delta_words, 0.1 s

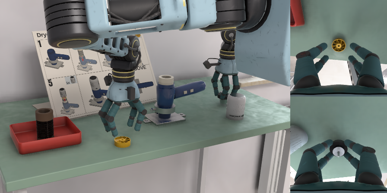R 298 436 1360, -1 100 0, -32 0 95, 26, tips 19 -21 130, 19 21 130, -19 21 131, -19 -21 131. L -49 423 1001, 0 100 0, 83 0 56, 53, tips 19 35 131, 19 -35 131, -19 -35 131, -19 35 131. Base. Camera 477, 1 32 95, 100 -3 0

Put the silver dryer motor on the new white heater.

R left 11 up 42 near 7 tipaway 0 close 15t500508498i500486496m500485495r500513496 L right 0 close 1t500500500i500500500m500500500r500500500 B500500500
